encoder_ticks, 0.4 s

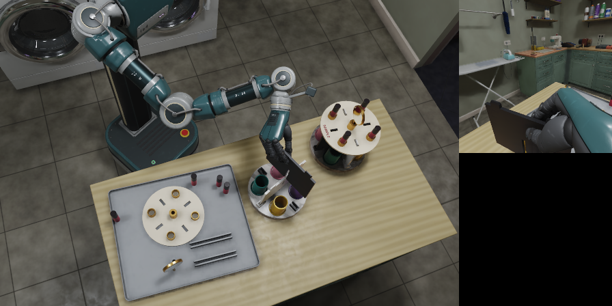R joints 64 -1 -55 69 -18 -114 127, 706 -35 1070, 68 -17 -72, -2 -98 21, 0, tips 16 39 124, 20 55 126, 5 52 125, -13 49 122, -27 48 109. Torso joints 719. Base. Camera 853 -566 2175, -23 35 -91, 75 66 7
2781,2033,1426,2829,1838,746,3495,0,16,39,124,20,55,126,5,52,125,-13,49,122,-27,48,109,719,0,0,2048

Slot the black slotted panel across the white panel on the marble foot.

2768,2034,1424,2824,1833,756,3505,0,13,69,109,19,33,116,5,45,121,-12,46,120,-27,49,110,719,0,0,2048
